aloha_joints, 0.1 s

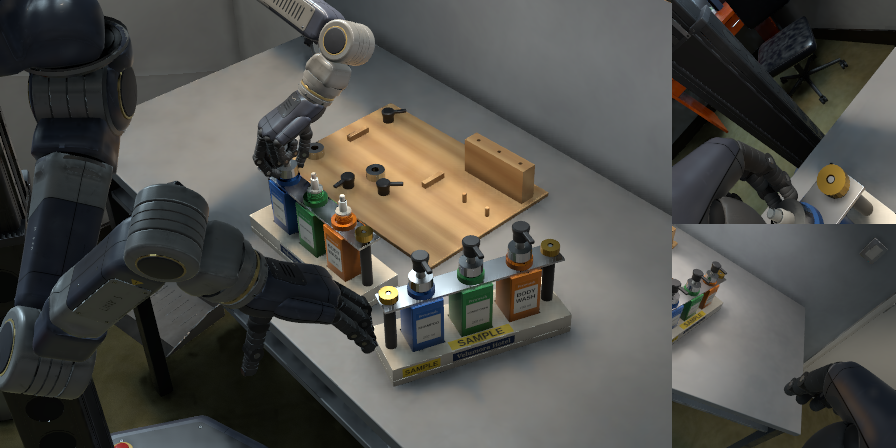R joints 107 57 -40 99 81 -108 -35, 271 -521 384, 0 0 -100, 98 20 0, 96, tips 15 -12 123, 21 106 124, 4 106 125, -13 107 122, -28 104 102. L joints 33 66 -103 85 100 -94 -119, 331 121 156, 0 -1 -100, 99 12 0, 28, tips 19 -25 124, 23 -68 125, 6 -67 125, -10 -40 62, -21 -39 56. Torso joints 703. Base. Camera 212 -1287 1160, 10 77 -63, 98 -19 -7
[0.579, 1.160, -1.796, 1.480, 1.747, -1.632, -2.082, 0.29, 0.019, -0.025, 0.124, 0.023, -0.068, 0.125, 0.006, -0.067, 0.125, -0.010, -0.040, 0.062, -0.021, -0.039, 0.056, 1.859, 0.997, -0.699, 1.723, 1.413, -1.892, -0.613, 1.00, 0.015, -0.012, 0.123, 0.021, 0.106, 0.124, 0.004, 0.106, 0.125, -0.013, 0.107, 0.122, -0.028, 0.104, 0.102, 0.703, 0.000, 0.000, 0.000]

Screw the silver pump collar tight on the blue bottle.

[0.538, 1.168, -1.801, 1.467, 1.732, -1.670, -2.156, 0.13, 0.016, -0.046, 0.118, 0.022, -0.057, 0.122, 0.006, -0.058, 0.122, -0.010, -0.040, 0.059, -0.021, -0.039, 0.054, 1.859, 0.996, -0.699, 1.723, 1.413, -1.892, -0.613, 1.00, 0.015, -0.012, 0.123, 0.021, 0.106, 0.124, 0.004, 0.106, 0.125, -0.013, 0.107, 0.122, -0.028, 0.104, 0.102, 0.704, 0.000, 0.000, 0.000]
